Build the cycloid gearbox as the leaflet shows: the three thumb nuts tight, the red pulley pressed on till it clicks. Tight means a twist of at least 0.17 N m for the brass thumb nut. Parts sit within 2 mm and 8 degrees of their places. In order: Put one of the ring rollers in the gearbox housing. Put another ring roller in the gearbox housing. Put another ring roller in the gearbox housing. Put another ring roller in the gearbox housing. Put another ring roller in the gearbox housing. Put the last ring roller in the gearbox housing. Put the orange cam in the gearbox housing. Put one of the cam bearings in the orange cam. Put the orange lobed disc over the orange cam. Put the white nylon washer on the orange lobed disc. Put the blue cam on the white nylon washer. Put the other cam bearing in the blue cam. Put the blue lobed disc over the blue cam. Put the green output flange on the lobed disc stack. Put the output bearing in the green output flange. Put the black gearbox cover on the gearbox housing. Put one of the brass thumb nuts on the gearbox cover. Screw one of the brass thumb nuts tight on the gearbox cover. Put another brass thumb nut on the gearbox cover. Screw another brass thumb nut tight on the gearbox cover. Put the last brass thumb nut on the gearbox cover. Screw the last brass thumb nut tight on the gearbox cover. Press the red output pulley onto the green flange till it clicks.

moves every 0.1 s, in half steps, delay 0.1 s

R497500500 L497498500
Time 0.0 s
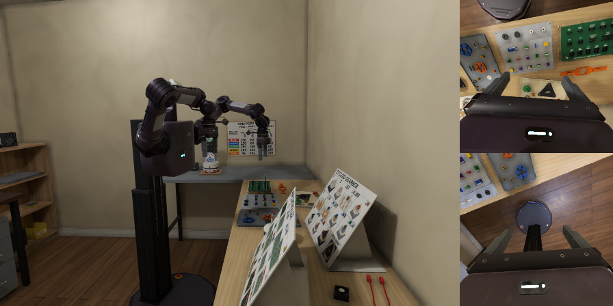C509 R475549573500600500465500406110e436480509 L548570655500600500535500594110e490487702

B501497501
B504490505
B509480510
B513469514
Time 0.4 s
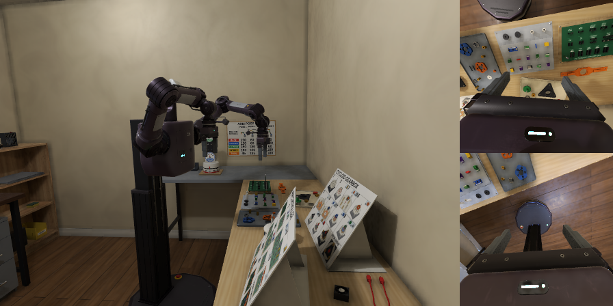C509 R475549572500600500466499406110e437480507 L547570655500600499534501594110e489487700

B516460518
R496500491 B519453521
B522447524
B525443526
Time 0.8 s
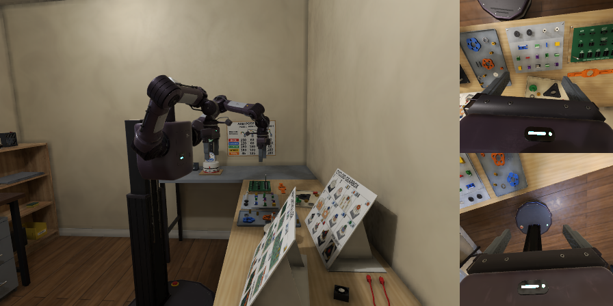C509 R479549554500600500472500404110e443480490 L545570641500600500528500596110e486486686

B526441528
B526441528
B525442527
B523444526
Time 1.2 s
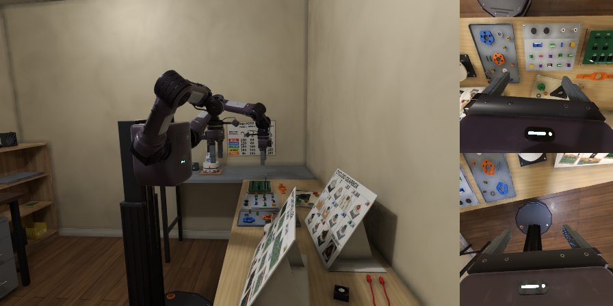C509 R486549532500600500480500402110e456480466 L545570625500600500520500598110e481487664

L496498501 B522448524
B519455521
B516463517
B512471514
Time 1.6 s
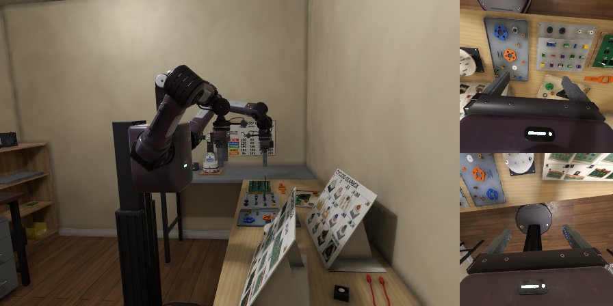C509 R493549513500600500487500401110e468480445 L545570610500600500513500599110e479487645

B508480509
B503491504
hold
hold
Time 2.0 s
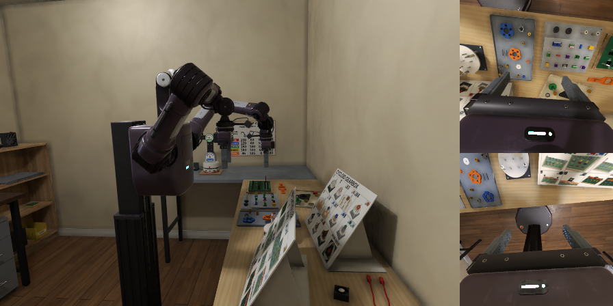C509 R495549507500600500489500401110e473480436 L545570605500600500511500599110e478487637

hold
hold
hold
hold
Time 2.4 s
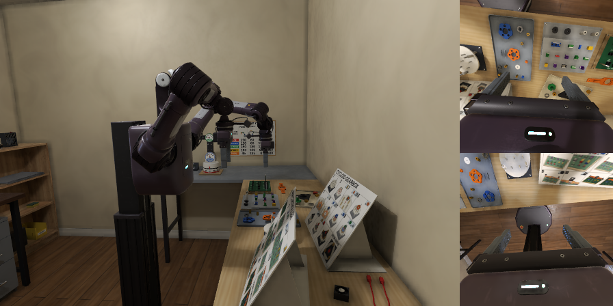C509 R495549509500600500489500401110e473480437 L545570606500600500511500599110e478487637

hold
hold
hold
hold
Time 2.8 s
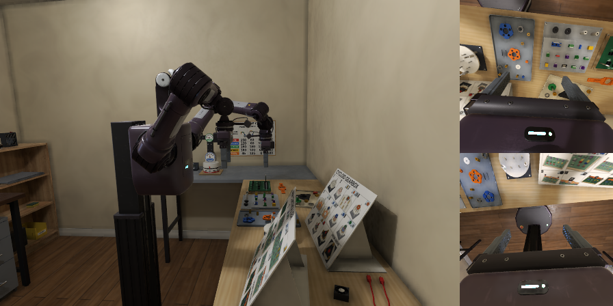C509 R495549509500600500489500401110e473480437 L545570606500600500511500599110e478487637

hold
L497498502
L496496508499496498500
L495494513499494498500
L494494519500494497500e491498504
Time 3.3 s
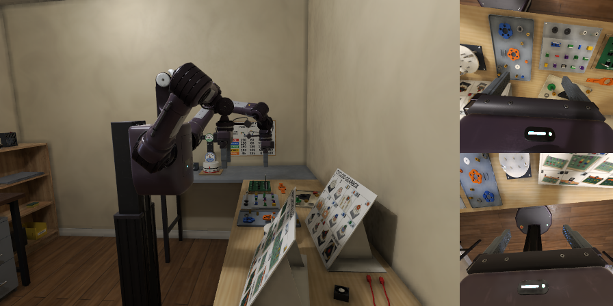C509 R495549508500600500489500401110e473480437 L545570607500600499510501600110e477487638

L492494523500492497500e485496506
L490494527498490497500e481500511
L488496531498488497500e479504515
L485496535498486497500e477506516
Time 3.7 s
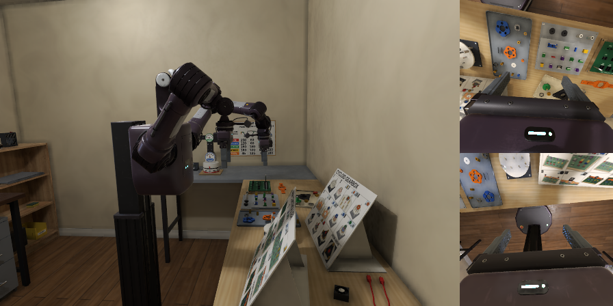C509 R495549509500600500489500401110e473480437 L544569612502600499504501600110e473487640

L484498536496486498500e473508517
L482500537495484496500e469510519
L481502536493484497500e469514522
L479506532493484497500e469518522
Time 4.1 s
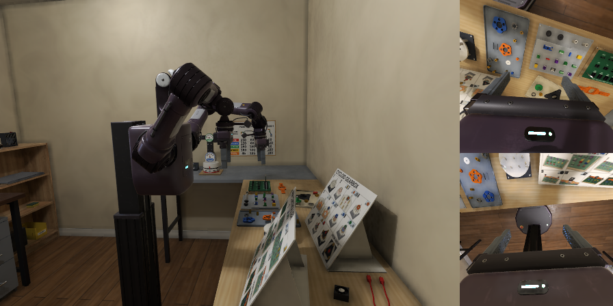C509 R495549509500600500489500401110e473480437 L540569622505600495491505599110e464490646

L476512529490484497500e467522523
L474516526489484498500e466526524
L474520519487484499500e469530525
L475524510487486499500e472534522
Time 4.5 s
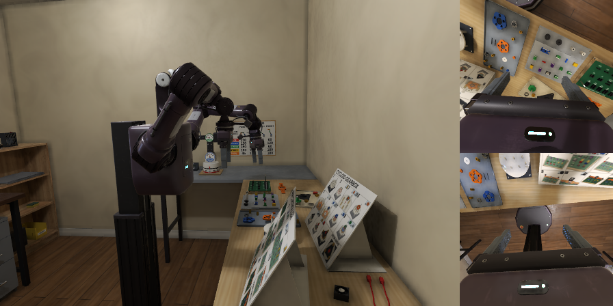C509 R495549509500600500489500401110e473480437 L536572628508599489480513597110e458495651

L477528502484488499500e475542523
L477532492483488500500e479548522
L480534482483490500500e482548520
L485534472483494500500e493554517
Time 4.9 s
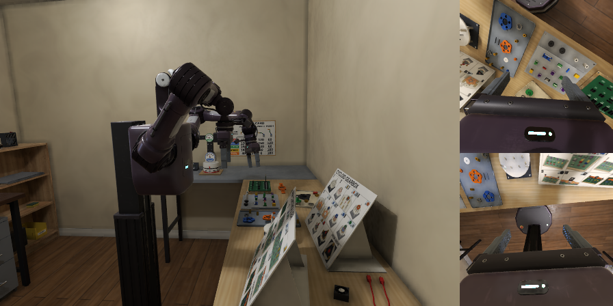C509 R495549509500600500489500401110e473480437 L532578628510597478471524592110e451504656

L488534459481498501500e499554516
L489536449482500503500e505556514
L492534440482502503500e511558512
L493528431482504503500e517560510
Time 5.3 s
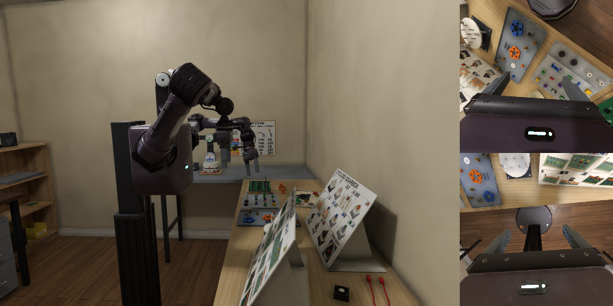C509 R495549509500600500489500401110e473480437 L529587620510593465468537587110e449515659

L496524425484508502500e526558506
L495520417486512500500e534550500
L495516413487514502500
L495510413490516503500
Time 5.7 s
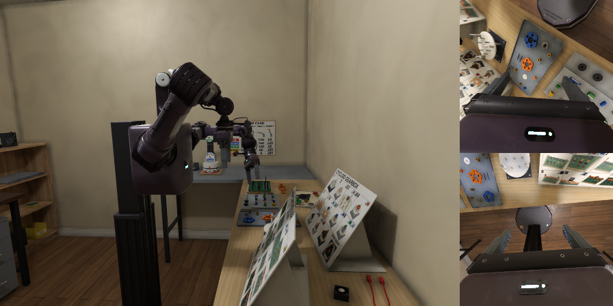C509 R495549509500600500489500401110e473480437 L529593604506588453472547584110e454527661

Re500500500 L491508415493516500500e549530490
L491504418494518499500e548522488
L489498422499520498500e554512486
L485500427502520499500e554504483
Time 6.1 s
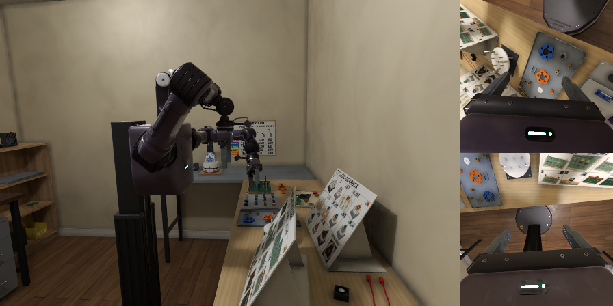C509 R495549509500600500489500401110e473480437 L528595585499585447483552584110e464534659

L485498434503520498500e553496482
L482498444506520498500e552488480
L482498454509520496500e549482480
L483498463512518496500e548476478
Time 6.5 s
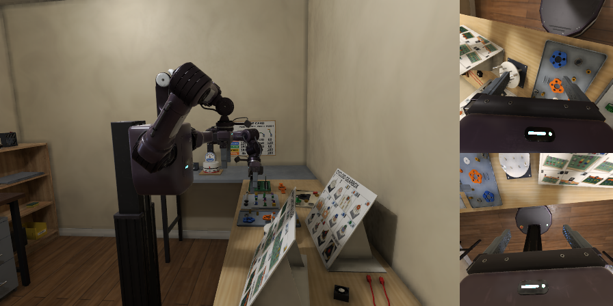C509 R495549509500600500489500401110e473480437 L525595571492586450497550587110e475533655

L484500470514516495500e543470477
L488500479515516494500e540466474
L489500488515514494500e533462477
L490500497518512494500e530456474
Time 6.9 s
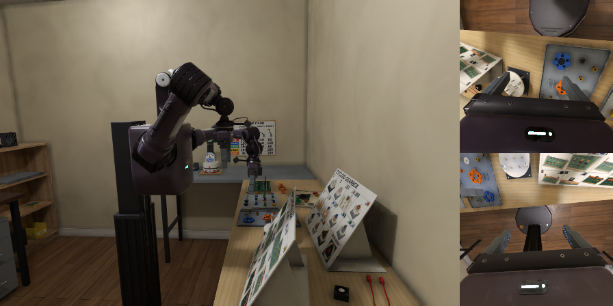C509 R495549509500600500489500401110e473480437 L523595565489591461510540591110e485527650

L492500503518510494500e524456478
L494500509517508493500e519458474
L498500514519508492500e515458480
L500498517519506492500e512458479
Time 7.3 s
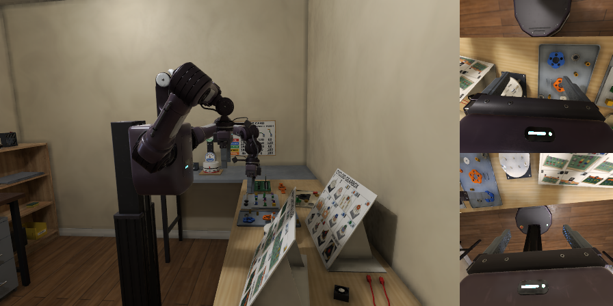C509 R495549509500600500489500401110e473480437 L521596566491597476520525595110e490515644

L501496519517504493500e508460480
L502496520515502494500e506464481
L503496522514502495500e504466482
L503494522514502495500e503468483
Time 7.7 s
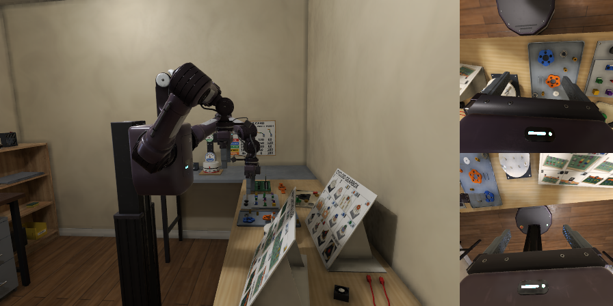C509 R495549508500600500489500401110e473480437 L522595570495599487523514596110e491509641

L502494520513500494500e500472486
L500496517509500496500e499478488
L500496514508500497500e500482490
L501494512508500497500e501484492
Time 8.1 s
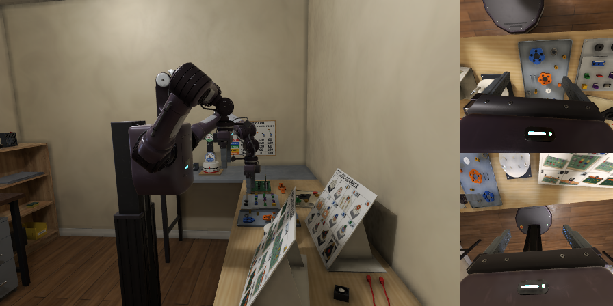C509 R495549508500600500489500401110e473480437 L523595574498600496524504597110e490502639

L501496509e501488492
L501498504
L498498501502500499500
hold
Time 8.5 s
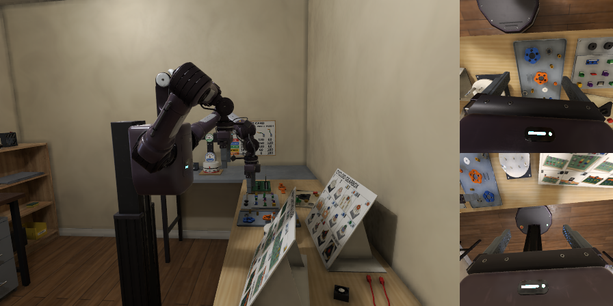C509 R495549508500600500489500401110e473480437 L523594577499600499524501597110e490500638

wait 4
L496498498
hold
hold
hold
L515512494500500500460
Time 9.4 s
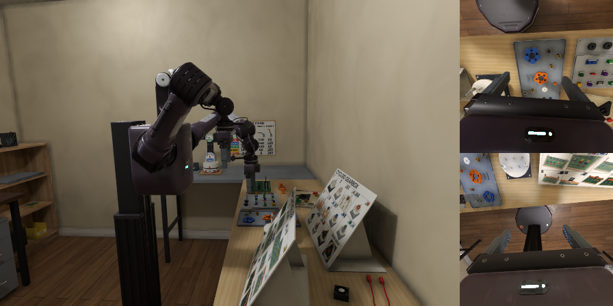C509 R495549509500600500489500401110e473480437 L523594576500600500524500597110e490500638

L537528486500500500460
L561548479500500500460e552528463
L579562473500500500460e562542453
L588570472500500500460e565554446
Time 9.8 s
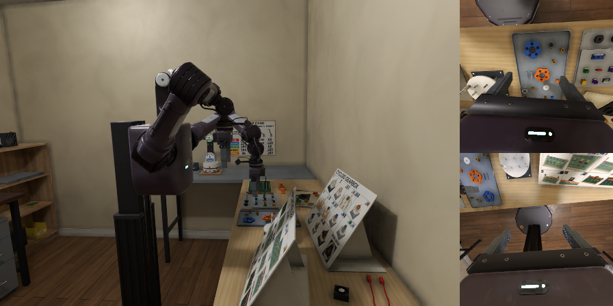C509 R495549509500600500489500401110e473480437 L531600574500600500524500597092e497503633

L587568470499500498460
L579562473500500497463e552552441
L567552477e540550449
L549540482499500498500
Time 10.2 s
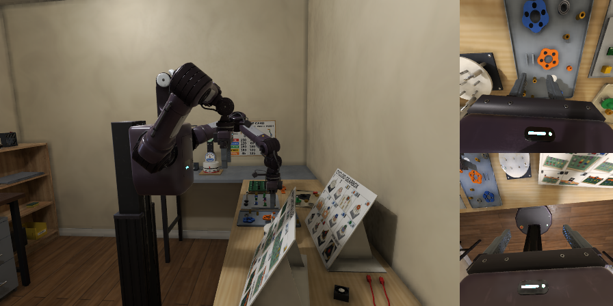C509 R495549508500600500489500401110e473480437 L551615568499600500524500597034e509513621

L532524490
L514510495
L503500498
hold
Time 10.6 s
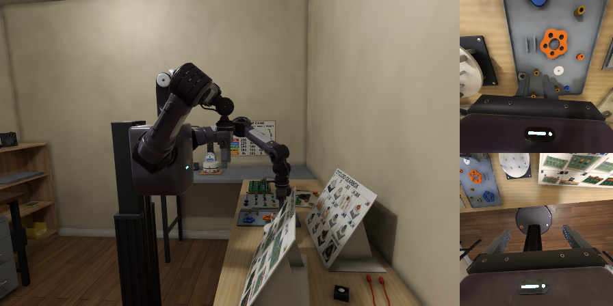C509 R495549508500600500489500401110e473480437 L558622566499600500524500597026e513519615

hold
L500512500
L500524500
L498530501
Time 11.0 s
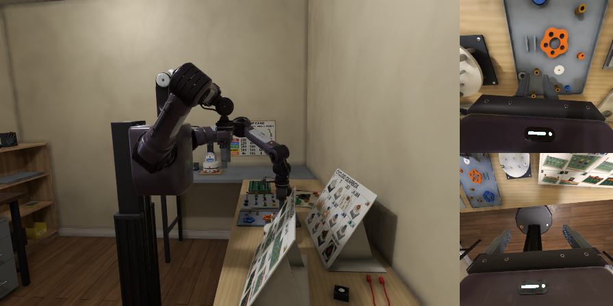C509 R495549508500600500489500401110e473480437 L559623566500600500524500597026e514519615

L500526500
L497524500
L497520500500500500474
L497512500
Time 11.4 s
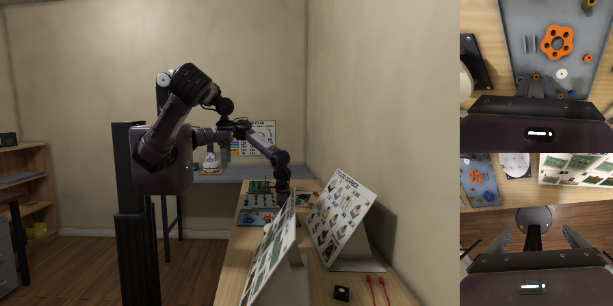C509 R495549508500600500489500401110e473480437 L559629566500600500524500597026e515523614

hold
hold
hold
hold
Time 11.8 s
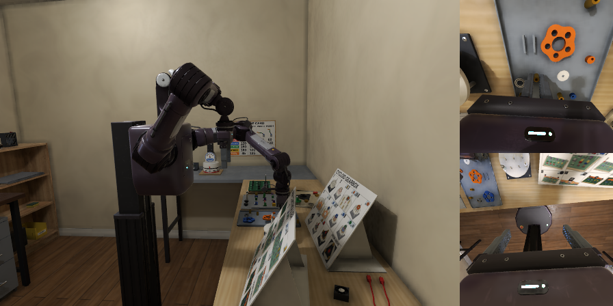C509 R495549508500600500489500401110e473480437 L559631566499600500524500597011e515524613

hold
L497480500
L498458497
L497434485e497462495
L495420469
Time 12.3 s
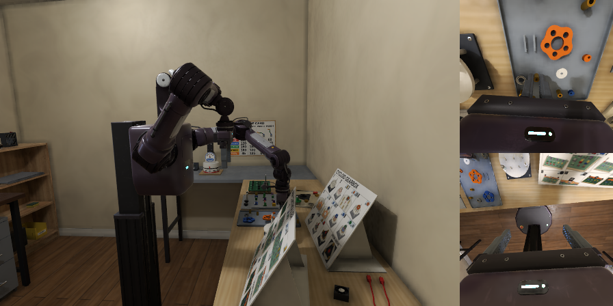C509 R495549508500600500489500401110e473480437 L559626566500600500524500597011e514522614

L490434438
L490458409
L489472395
L488476393e516492415
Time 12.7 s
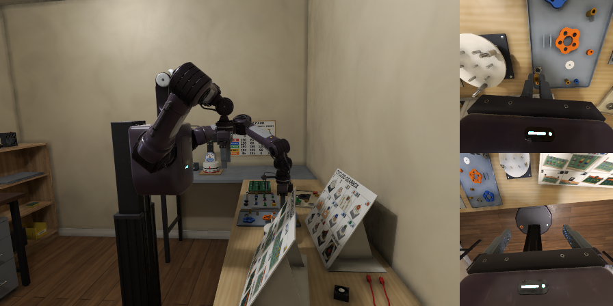C509 R495549509500600500489500401110e473480437 L558613553500600500524500597011e516516607

L486476394
L487474399499500498500
L488478410
L491482428
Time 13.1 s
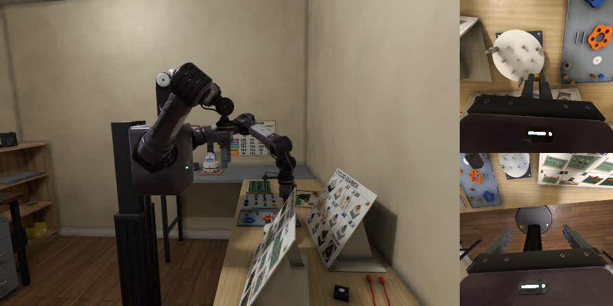C509 R495549508500600500489500401110e473480437 L556608529500600500524500597011e518514589

L495488447
L497492468
L497494485
hold
